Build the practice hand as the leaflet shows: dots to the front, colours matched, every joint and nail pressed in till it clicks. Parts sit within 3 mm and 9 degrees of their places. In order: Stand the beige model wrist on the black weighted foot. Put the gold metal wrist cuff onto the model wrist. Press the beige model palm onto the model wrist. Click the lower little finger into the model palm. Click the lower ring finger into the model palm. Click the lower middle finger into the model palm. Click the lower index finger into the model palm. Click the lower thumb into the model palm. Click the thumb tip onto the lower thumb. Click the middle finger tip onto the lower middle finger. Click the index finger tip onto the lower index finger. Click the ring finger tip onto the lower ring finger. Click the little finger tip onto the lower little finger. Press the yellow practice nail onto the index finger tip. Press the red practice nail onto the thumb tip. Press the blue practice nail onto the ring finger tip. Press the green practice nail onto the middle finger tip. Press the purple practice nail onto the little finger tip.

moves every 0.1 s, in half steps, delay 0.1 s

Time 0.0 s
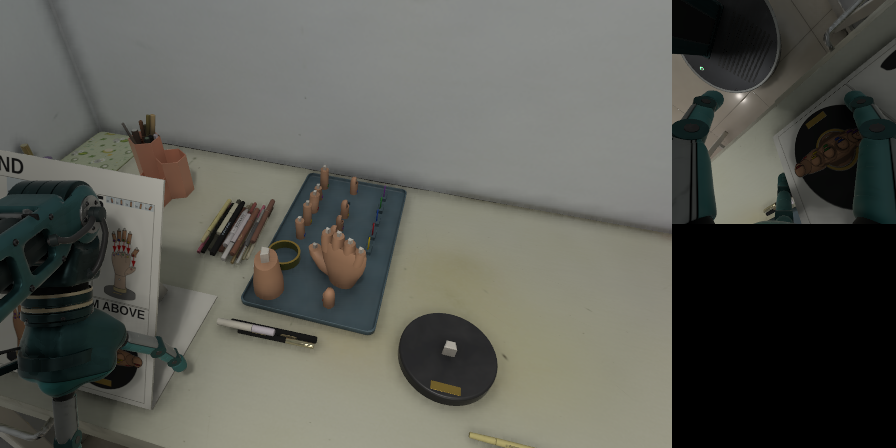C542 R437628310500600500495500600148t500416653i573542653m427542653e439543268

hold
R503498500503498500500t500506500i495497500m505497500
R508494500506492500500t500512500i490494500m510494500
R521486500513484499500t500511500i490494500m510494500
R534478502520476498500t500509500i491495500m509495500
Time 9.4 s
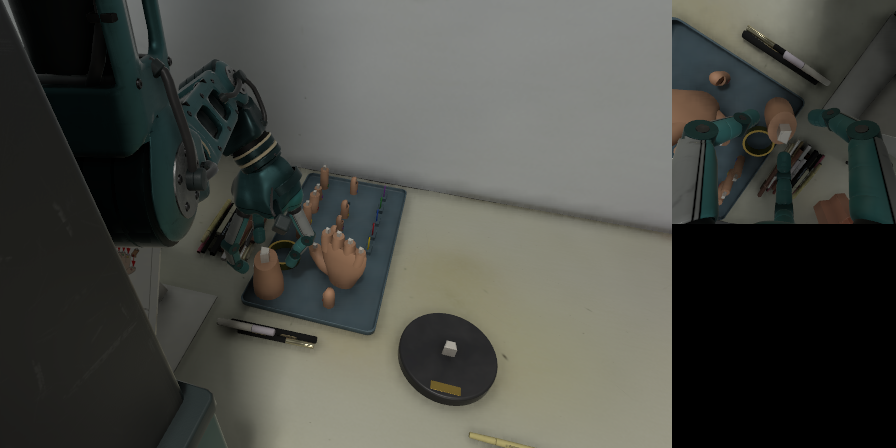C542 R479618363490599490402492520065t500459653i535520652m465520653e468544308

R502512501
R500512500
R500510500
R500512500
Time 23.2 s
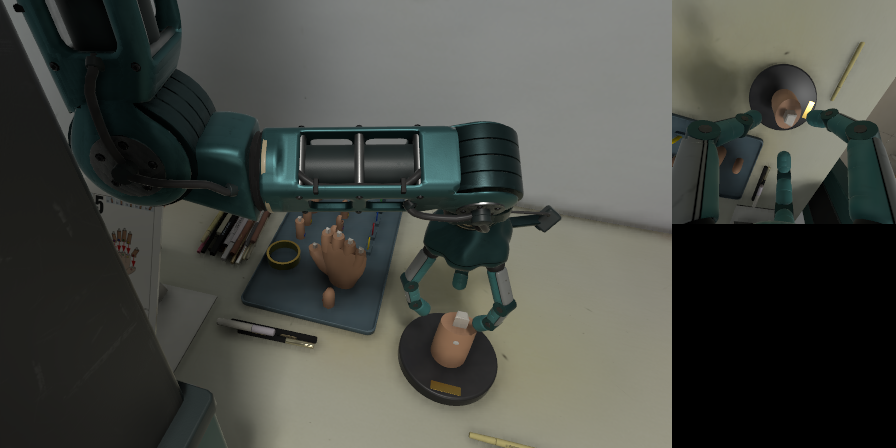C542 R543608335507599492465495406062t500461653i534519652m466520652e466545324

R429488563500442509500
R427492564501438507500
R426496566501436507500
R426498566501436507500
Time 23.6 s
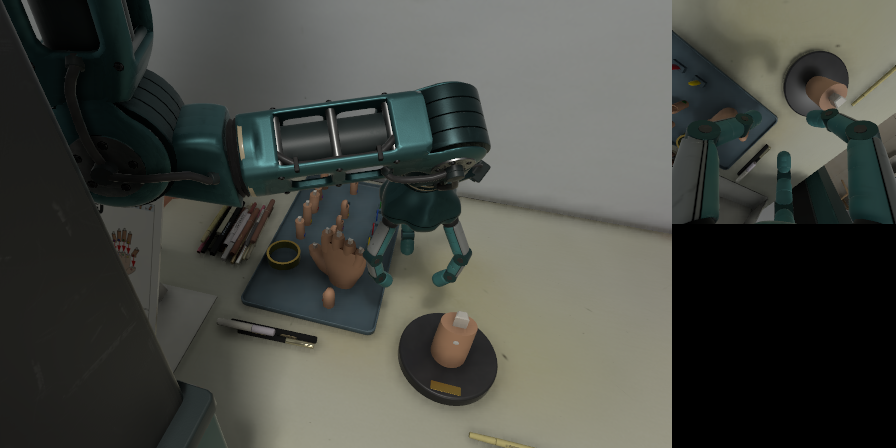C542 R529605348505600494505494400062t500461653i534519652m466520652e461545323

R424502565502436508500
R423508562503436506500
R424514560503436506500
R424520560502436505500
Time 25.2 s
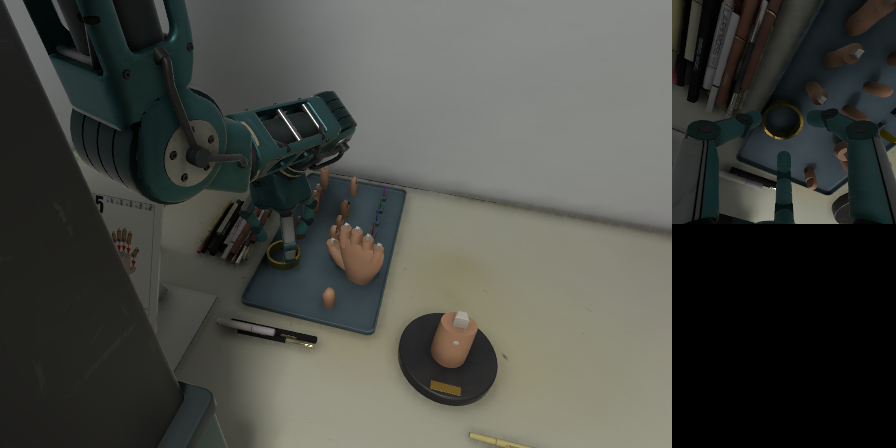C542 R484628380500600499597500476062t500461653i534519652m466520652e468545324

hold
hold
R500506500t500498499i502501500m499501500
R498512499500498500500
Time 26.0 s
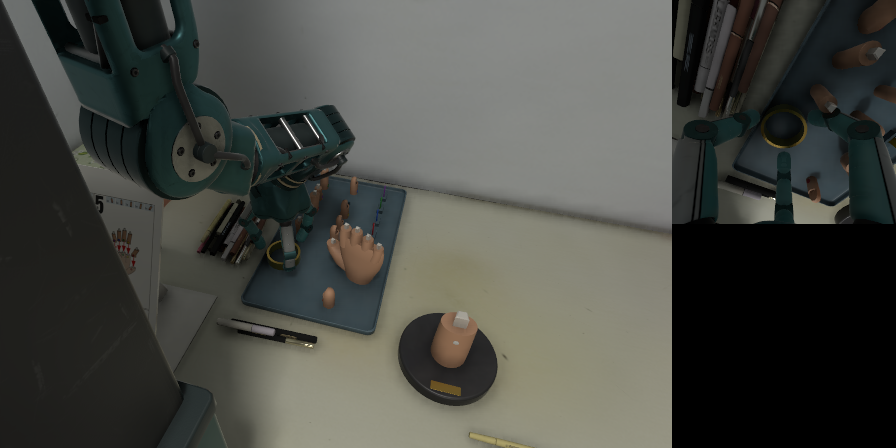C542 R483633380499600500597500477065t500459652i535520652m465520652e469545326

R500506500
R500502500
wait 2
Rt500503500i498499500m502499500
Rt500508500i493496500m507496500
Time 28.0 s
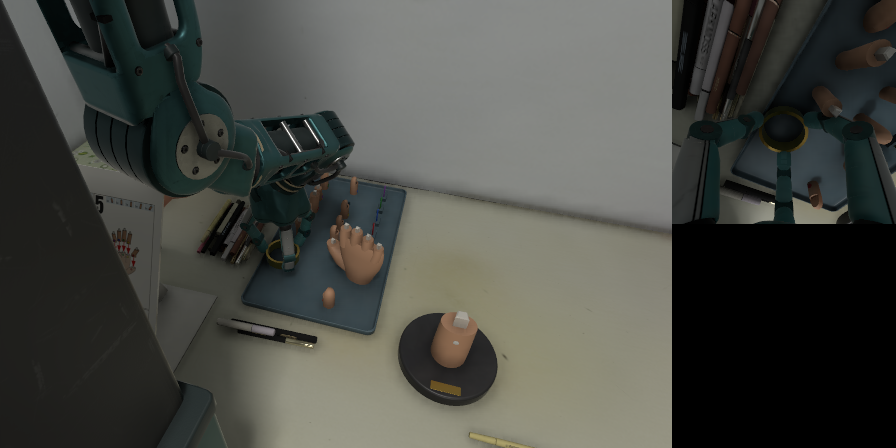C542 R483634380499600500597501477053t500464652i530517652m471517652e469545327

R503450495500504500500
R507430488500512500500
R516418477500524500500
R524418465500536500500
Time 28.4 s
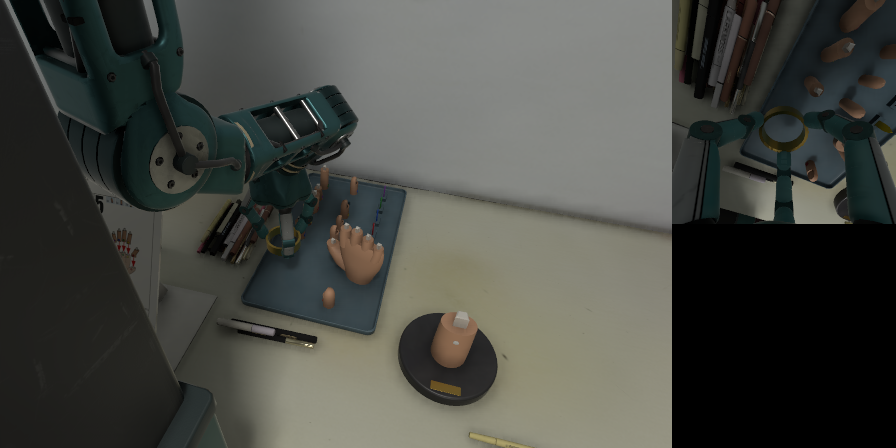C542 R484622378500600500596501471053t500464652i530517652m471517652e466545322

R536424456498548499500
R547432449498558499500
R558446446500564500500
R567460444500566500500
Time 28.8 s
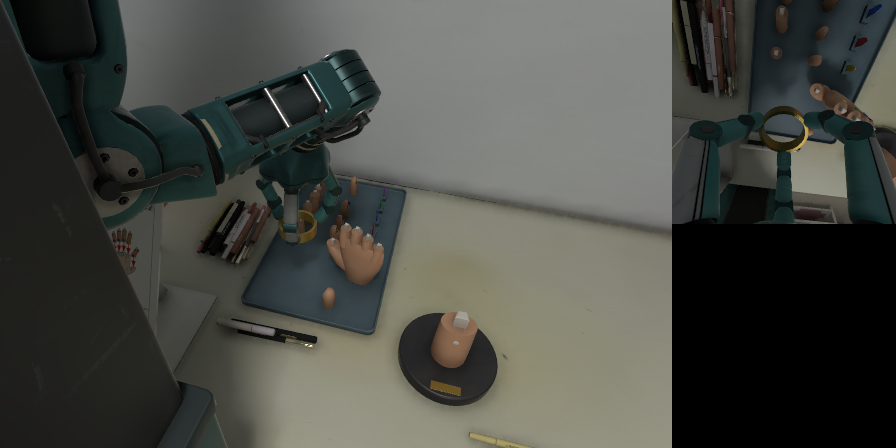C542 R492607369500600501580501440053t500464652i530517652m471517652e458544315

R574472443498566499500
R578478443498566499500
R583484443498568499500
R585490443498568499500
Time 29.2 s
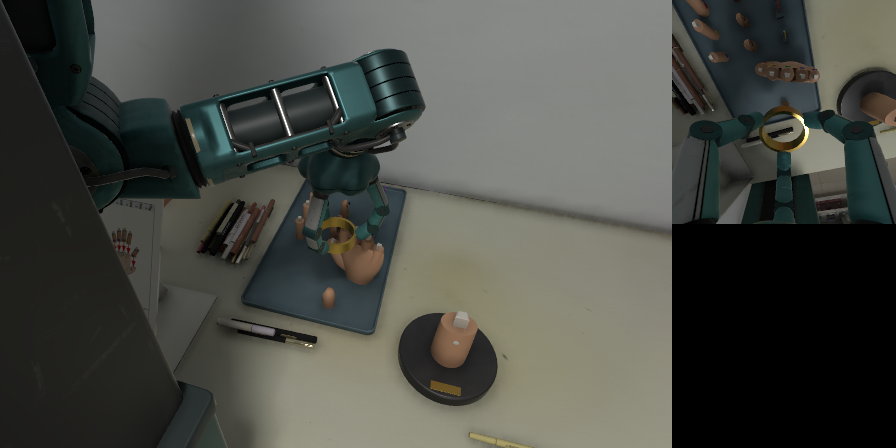C542 R508601357500600501544501410053t500464652i530517652m471517652e453544319

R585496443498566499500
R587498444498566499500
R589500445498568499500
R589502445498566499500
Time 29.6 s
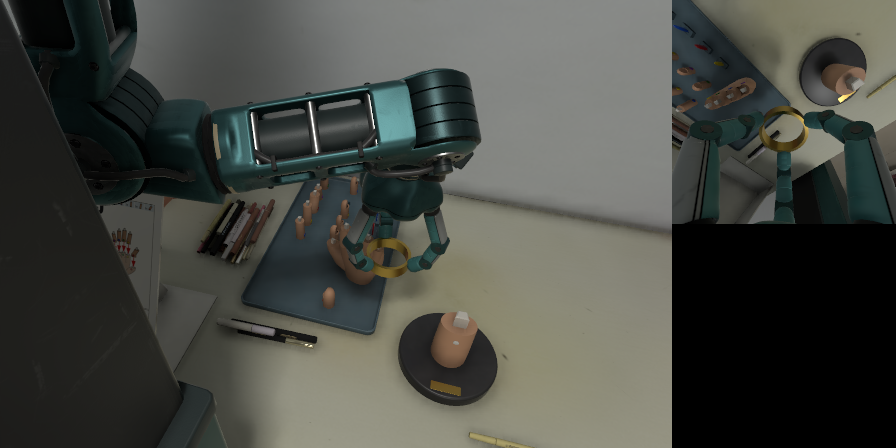C542 R525600346500600501497501400053t500464652i530517652m471517652e458545324

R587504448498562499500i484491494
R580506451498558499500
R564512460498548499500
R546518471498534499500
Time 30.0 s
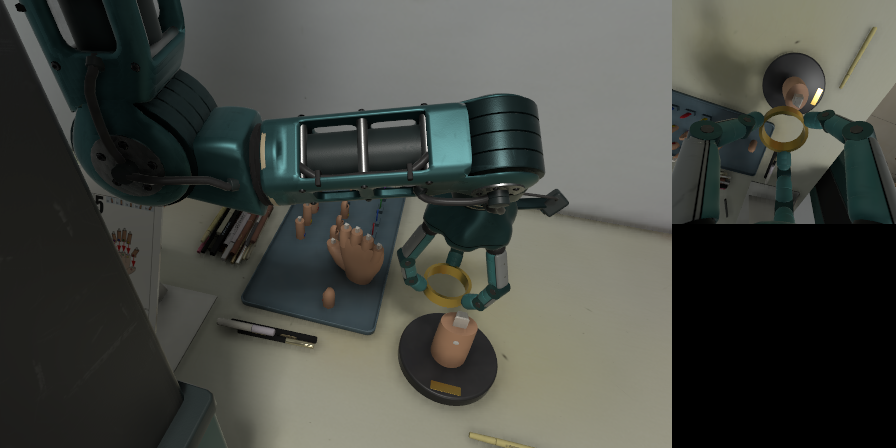C542 R542601335499600501456501410053t500464652i530517652m471517652e468545324

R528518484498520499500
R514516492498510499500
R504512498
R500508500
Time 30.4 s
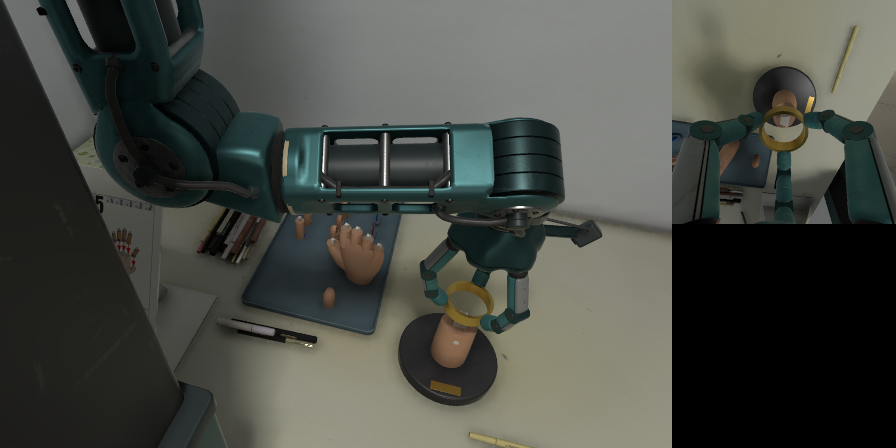C542 R547605332499600500444500417053t500464652i530517652m471517652e472545324

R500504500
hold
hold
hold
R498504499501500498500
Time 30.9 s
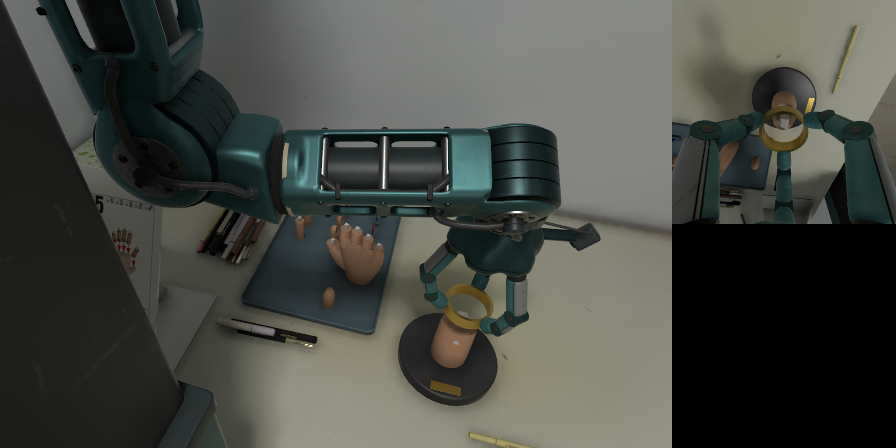C542 R547606332500600500444500417053t500464652i530517652m471517652e472545324

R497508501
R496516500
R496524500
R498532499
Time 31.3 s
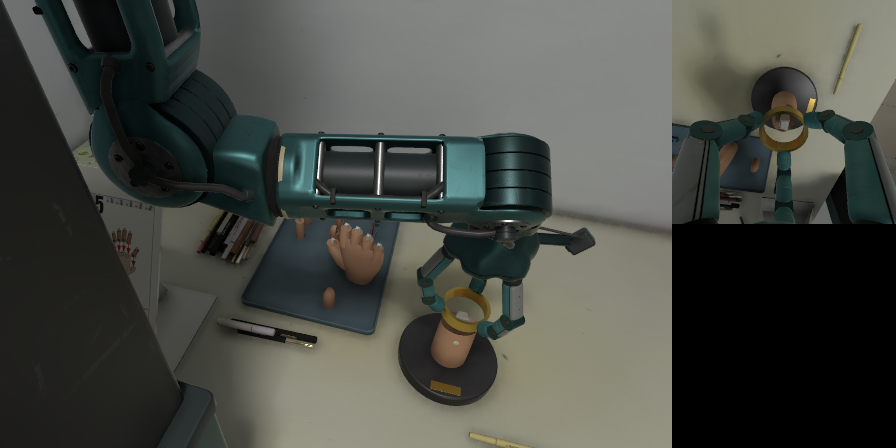C542 R547608332500600500444501417053t500464652i530517652m471517652e471545324

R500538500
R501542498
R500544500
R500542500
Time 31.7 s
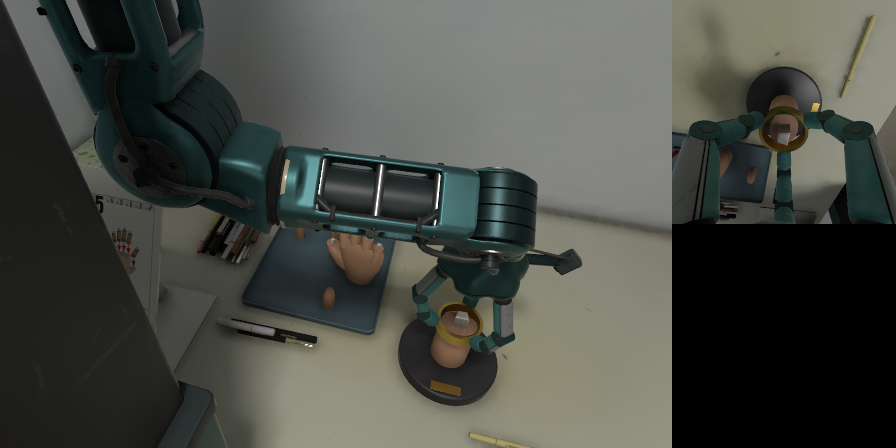C542 R547616332500600500444500417053t500464652i530517652m471517652e472545324

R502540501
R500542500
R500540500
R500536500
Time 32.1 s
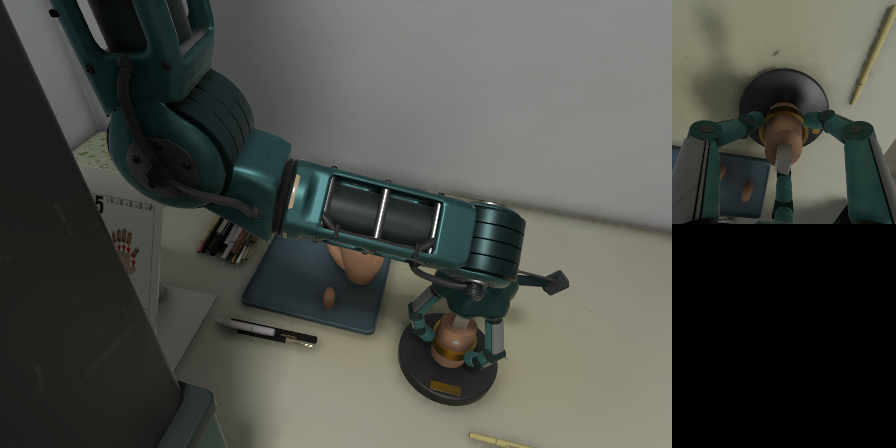C542 R546625332500600500444500417053t500464652i530517652m471517652e474545324

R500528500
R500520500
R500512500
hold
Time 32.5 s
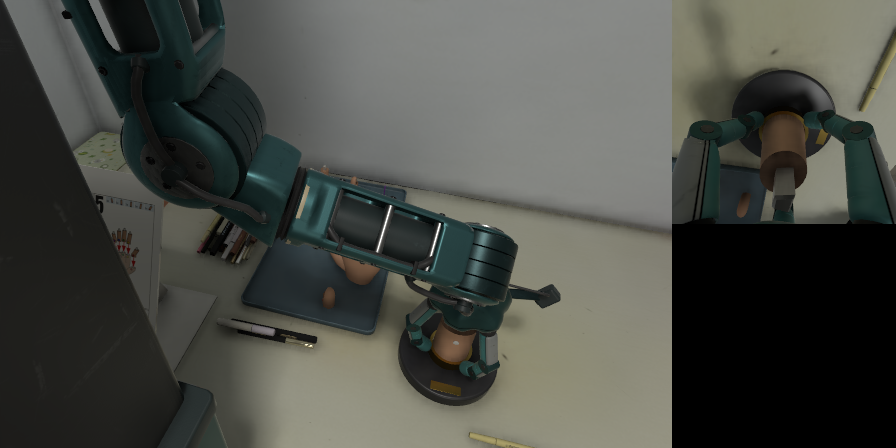C542 R547631332500600500444501417053t500464652i530517652m471517652e477545323

hold
Rt500510497i488493496m512494496
R502500501t500503499i496498499m504498499
Rt500499500i501500500m499500500
R502498501t500499500m499501500
R500488500t500498500i501501500m499501500
R500472500t500498500i502501500m498501500
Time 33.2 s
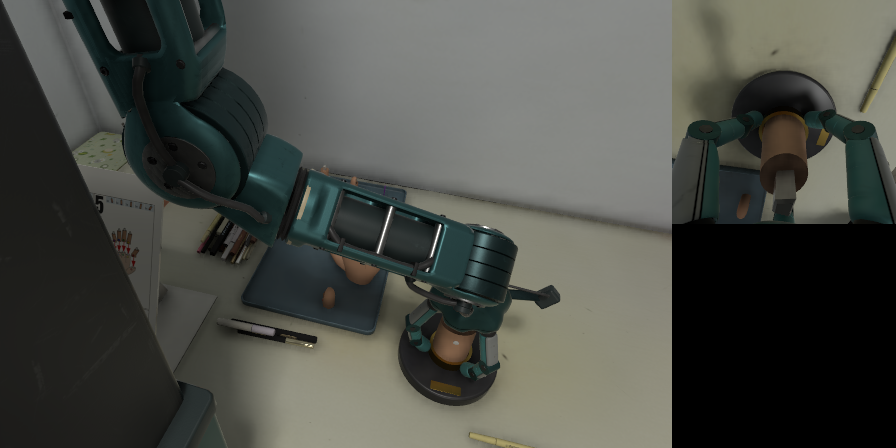C542 R547631332500600500444501417057t500463652i531518652m469518652e477545323

R500446500t500497500i503502500m497502500
R498426499t500498500
R498418499
R496424502500500500500m498501500
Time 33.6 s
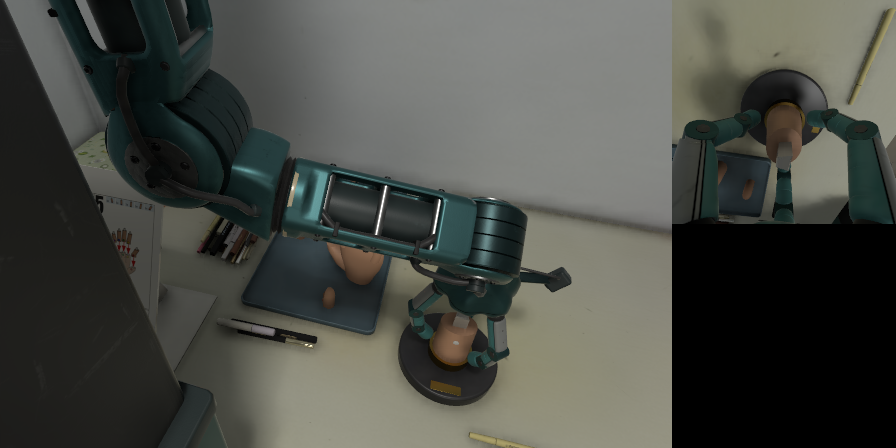C542 R547620332501600501444501417062t500460652i534520652m466519652e473545324

R491442511500492500500i501501500
R479462520500482500500t500499500
R462476538499468502500
R448484555499456502500
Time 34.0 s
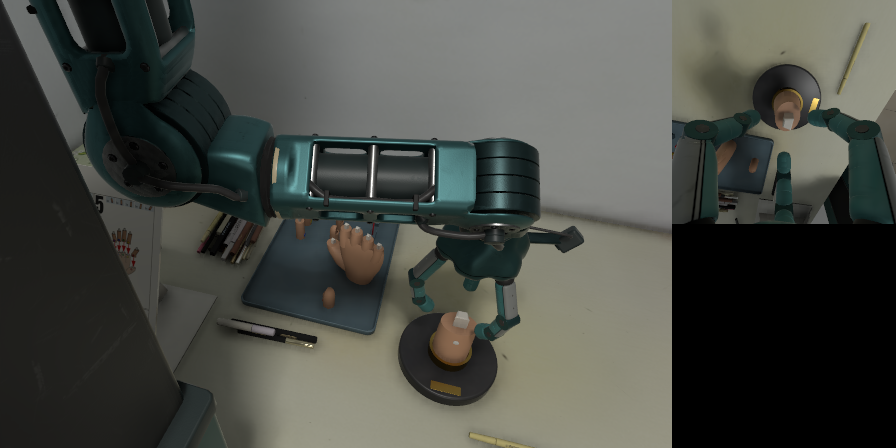C542 R545608334501600501449501414065t500459652i535520652m465520652e469545324

R434490571500446500500
R426490578500438500500
R421492582500434500500
R422492580501434503500
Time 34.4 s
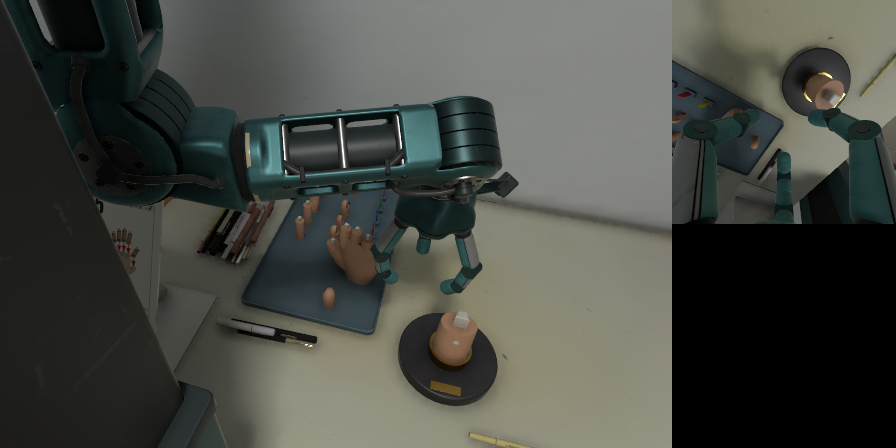C542 R532605348501600500484500401066t500459652i535520652m465520652e463545324

R426494578501436503500
R432496572501442503500
R447500557502454501500
R462504543502466501500
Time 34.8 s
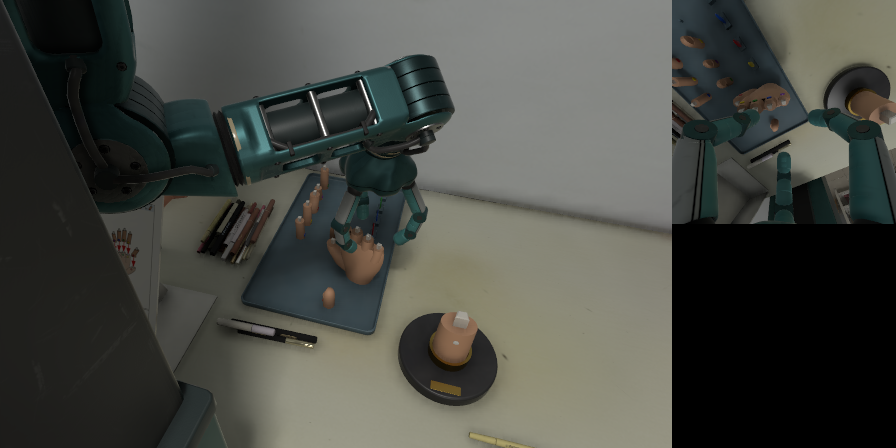C542 R517604364501600499529499404066t500459652i535520652m465520652e460545321

R476510526502480501500
R488514514502490501500
R495512504
R501508503
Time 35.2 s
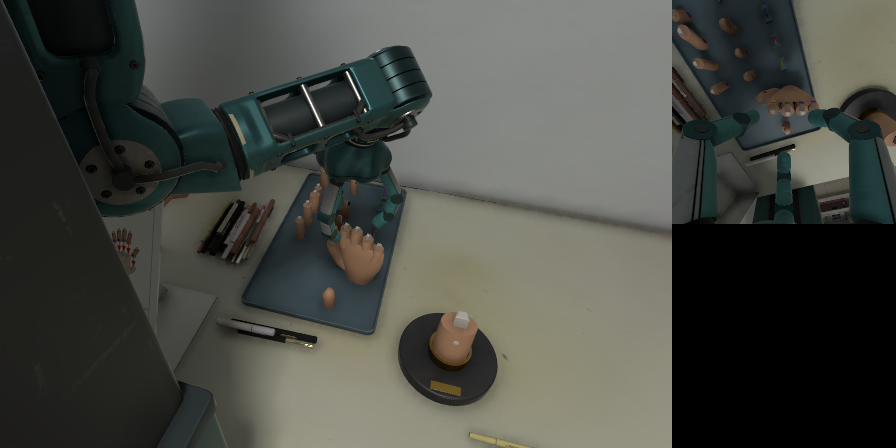C542 R511606370501600500545499411066t500459652i535520652m465520652e461545320

hold
R500502500
hold
hold
R510494503t500496500i504502500m496502500
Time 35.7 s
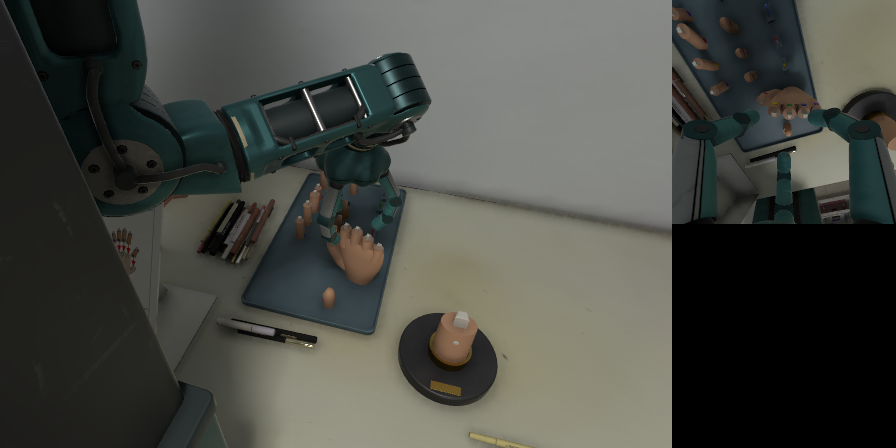C542 R511607370501600500545500411066t500459652i535520652m465520652e461545321

R521490507500502500500
R532488513500504500500
R535488515500506500500
R526498510
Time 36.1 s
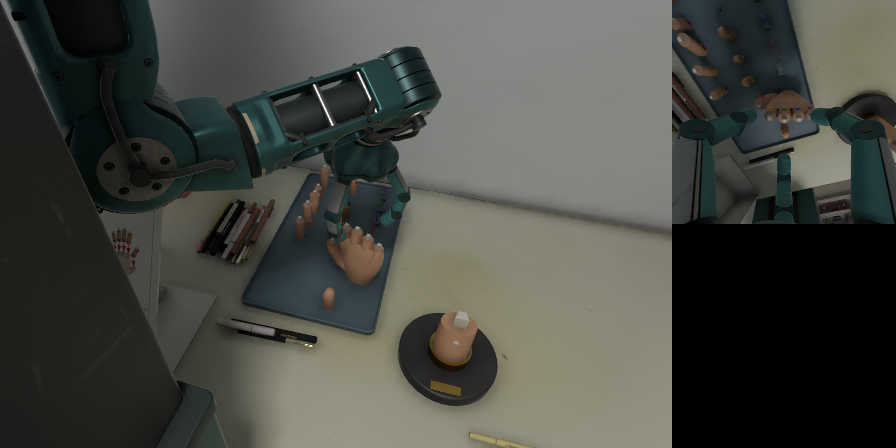C542 R514605371501600500544500410073t500455652i538522652m462522652e464545322

R511508504
R502512501
R500508500500500500500
hold
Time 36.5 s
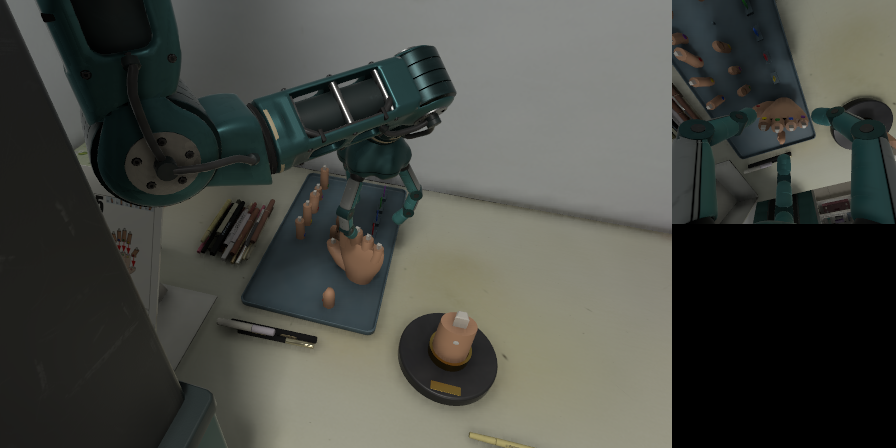C542 R518606373501600500542500409074t500455652i539522652m461522652e467545324

hold
hold
R500504500
R500508500
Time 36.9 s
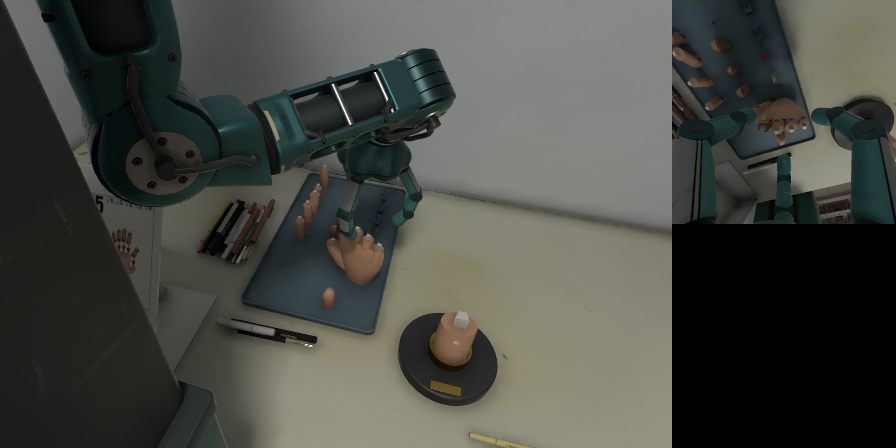C542 R518606373501600500542500409074t500455652i539522652m461522652e467545324

R500510500
R501512498
R501512498
R500512500
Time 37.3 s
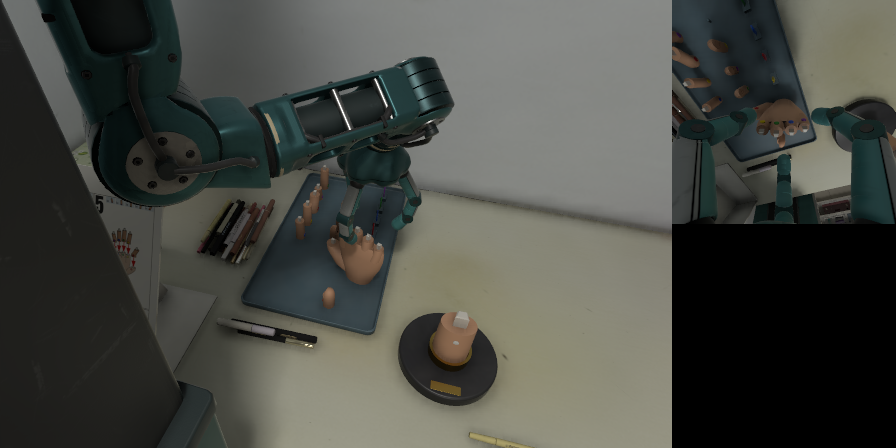C542 R518609373501600500542500409074t500455652i539522652m461522652e468545324

R500510500499502502500
R500510500
R500510500
R498512499
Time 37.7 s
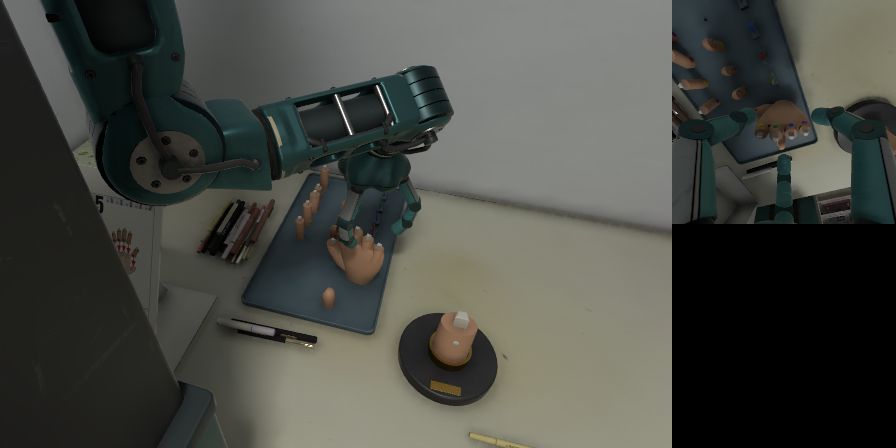C542 R518611373500600500541500409074t500455652i539522652m461522652e468545325

R498512499
R500512500
R500512500
R500510500
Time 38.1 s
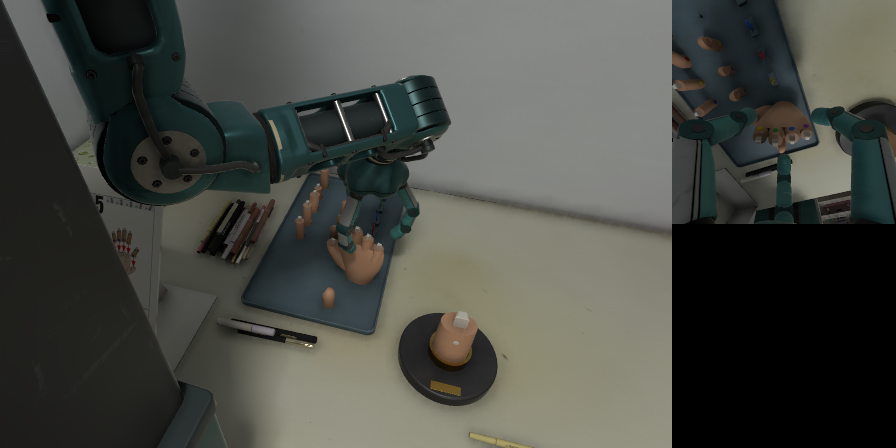C542 R518613373500600500541500409074t500455652i539522652m461522652e468545325

R500510500
R500510500
R500512500
R500512500
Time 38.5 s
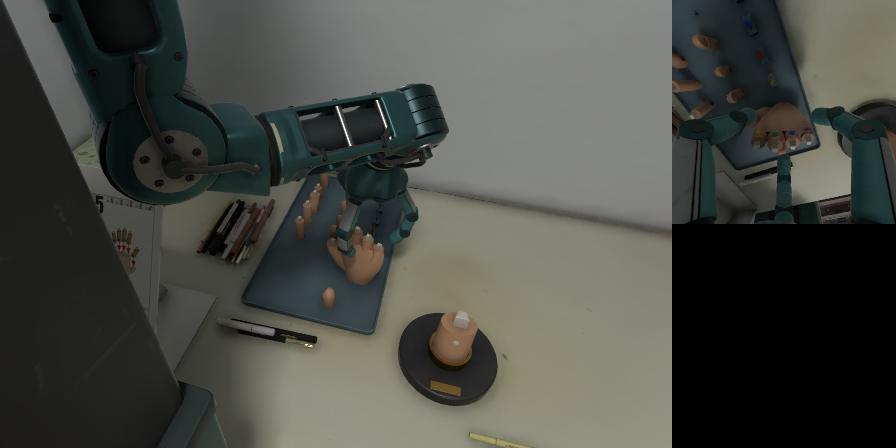C542 R518616372500600500541500409074t500455652i539522652m461522652e469545325

R500512500
R500510500
R500510500
R500510500
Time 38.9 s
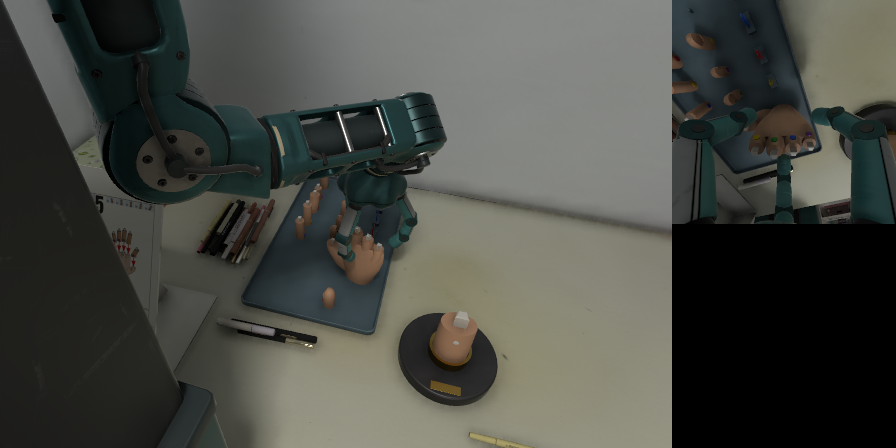C542 R518618372500600500541500409074t500455652i539522652m461522652e469545325

R500512500
R502510501
R500510500
R500512500
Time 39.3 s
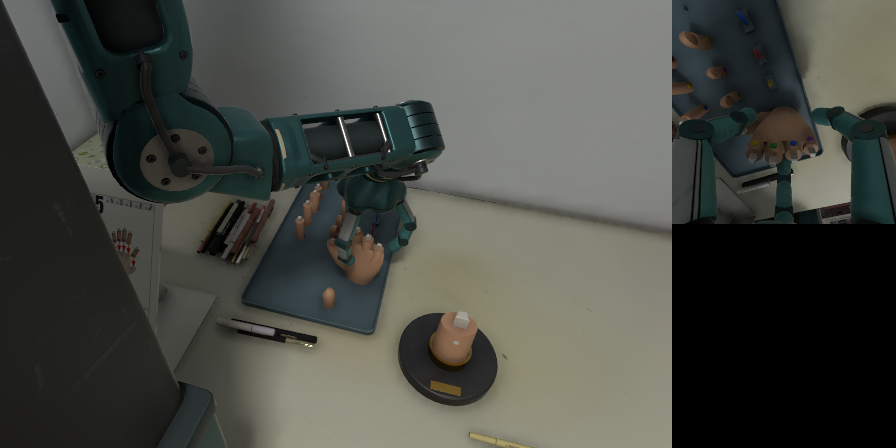C542 R518620373500600500541500409074t500455652i539522652m461522652e470545325

R500512500
R500510500
R500510500
R500512500
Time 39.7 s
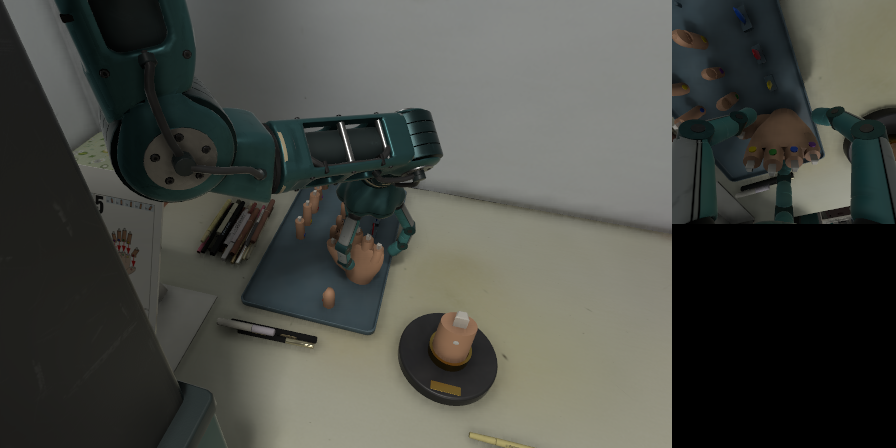C542 R518623372500600500541500409074t500455652i539522652m461522652e470545326

R500510500
hold
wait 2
Rt500505500i496497500m504497500
Rt500511500i491495500m509495500
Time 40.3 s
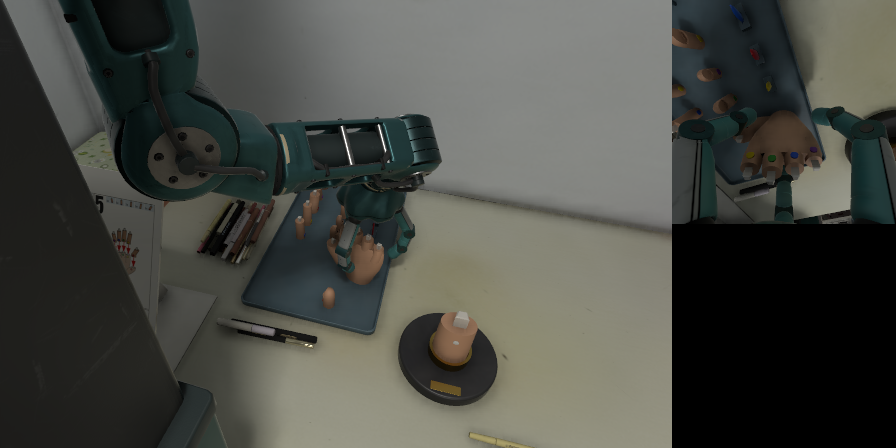C542 R518624373500600500541500409074t500455652i539522652m461522652e471545326

Rt500512500i490494500m510494500
Rt500512500i490494500m510494500
Rt500511500i490494500m510494500
Rt500511500i491495500m503498500
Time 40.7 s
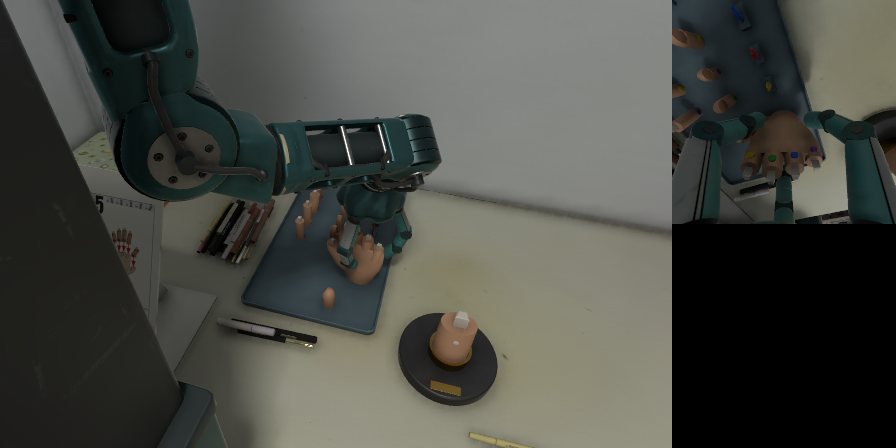C542 R518624373500600500541500409051t500468652i529517652m470517652e471545326

Rt500512500i490494500m497502500
Rt500501500i499500500m502499500
Rt500508495i488494494m519489492
Rt500516490i477487485m534481482
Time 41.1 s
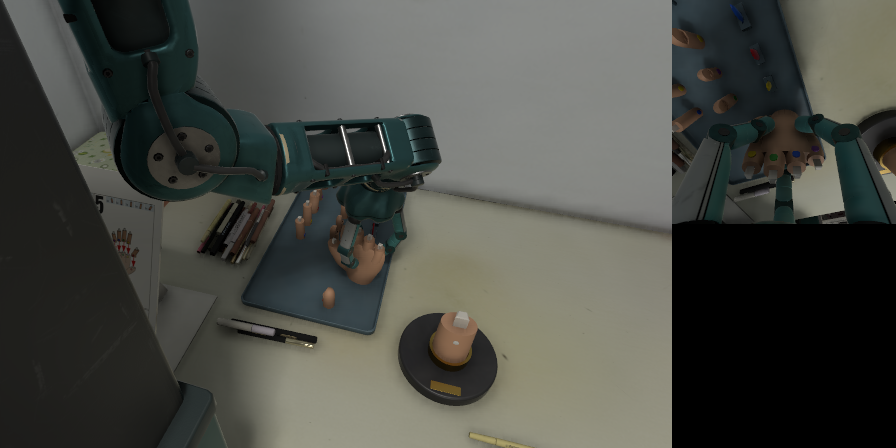C542 R518624373500600500541500409036t500479653i520512652m471517653e471545326

Rt500519490i475486484m532482482
Rt500514493i479488487m530484484
Ri480490488m531483483
Ri480490488m531483483
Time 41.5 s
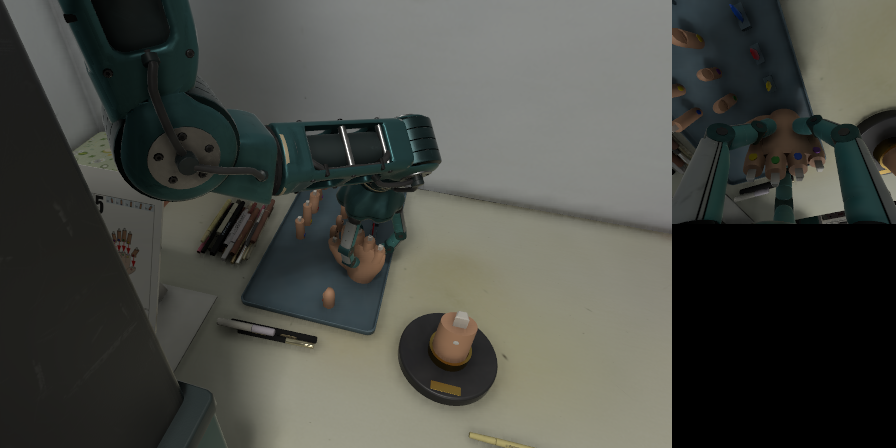C542 R518624372500600500541500409031t500481650i518510650m474515652e471545326

Ri480491488m531483483
Ri480491489m532484483
Ri480491489m532484483
Ri479492489m532484483
Ri479492488m532484482
R500492500i479493488m532484482
R500482500i479493488m532484482
R506472501501494498500i479494488m532484482
R519468504501486498500t499512494i478494488m533485482
R539468508501472498500t499513493i477493487m534484480
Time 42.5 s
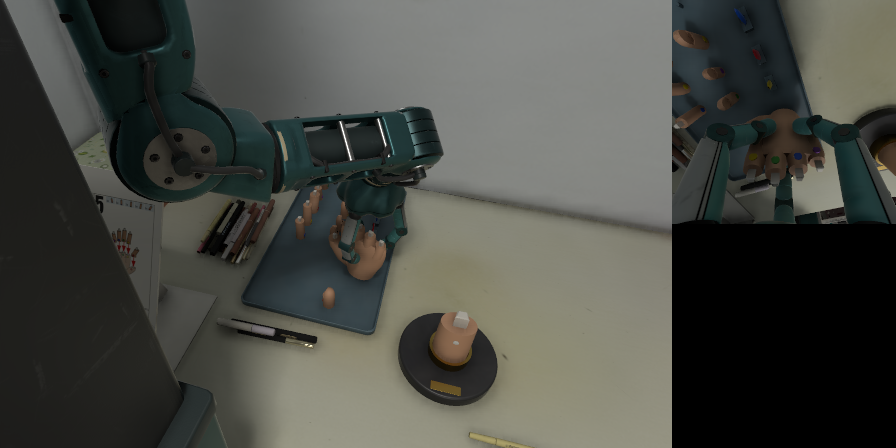C542 R518621373500600500543500410031t500481650i518510650m474515652e470545326

R558474512501458498500t499516492i474492485m537482477
R573482514501448498500t499518490i471490481m540480473
R580488513501440498500t499519489i469489480m541480472
R581492511499434497500t499519490i469490480m540481474
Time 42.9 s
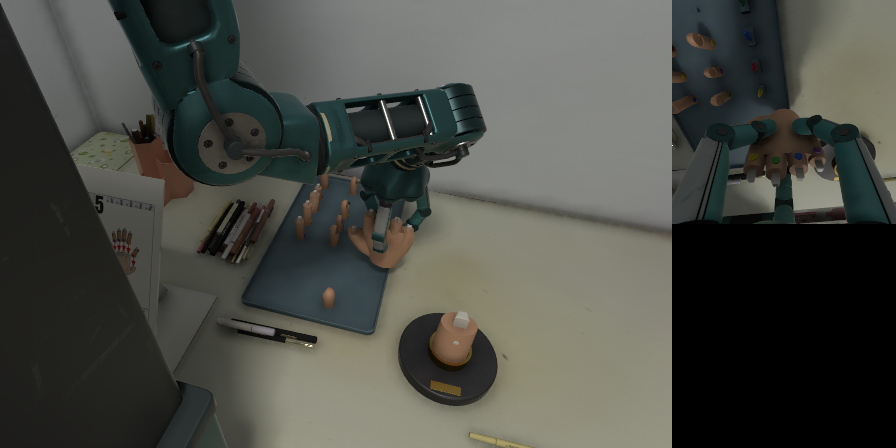C542 R529616375502600501566500425030t500481650i517510650m474515652e482544331

R577496509498434495500t499518491i470490481m540481475
R570498506498434495500t499517491i470491481m540481474
R564498502499434493500t499516491i473493483m541480474
R553498496499432493500t499516491i473493483m541480473
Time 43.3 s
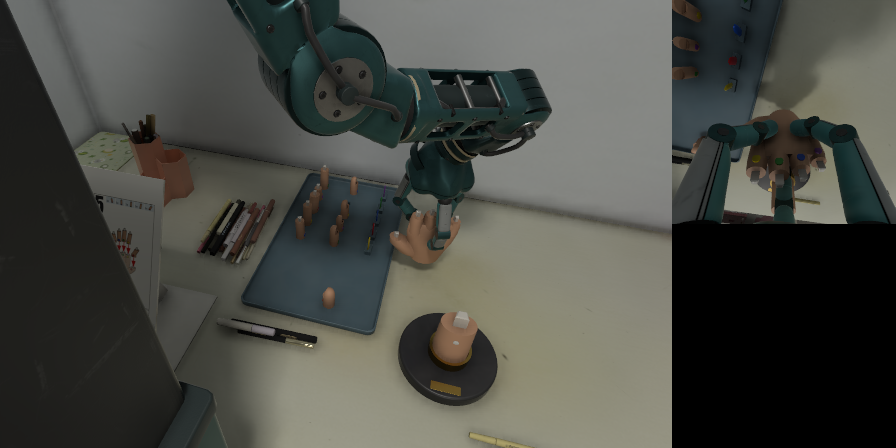C542 R545615376504600502593497463028t500483649i515508649m473516652e503536341

R545500489499434493500t499515492i473494483m541480473
R537498484499434493500t499515492i473494483m541480473
R529498477498434492500t499515492i473494483m541480473
R522500473497432494500t499515493i473495484m541480473
